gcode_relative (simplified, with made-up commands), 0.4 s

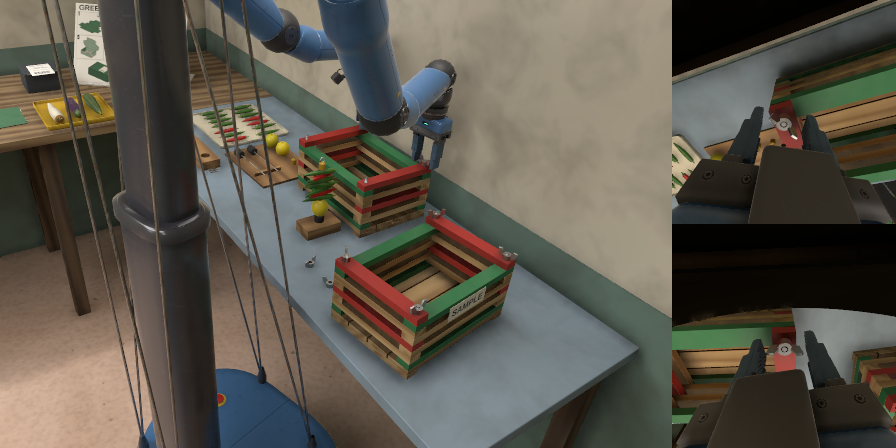R 594 -110 169, 0 0 -100, -12 -99 0, 50. L 662 151 170, 0 0 -100, -69 -73 0, 50. Base. Camera -612 -785 843, 66 52 -55, 65 -76 7

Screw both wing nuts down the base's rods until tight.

T1 G91 G1 X0.0 Y0.1 Z0.5 A0.0 B0.0 C18.1 S9.8
T2 G91 G1 X0.0 Y0.0 Z-0.2 A0.1 B0.0 C-6.0 S8.6
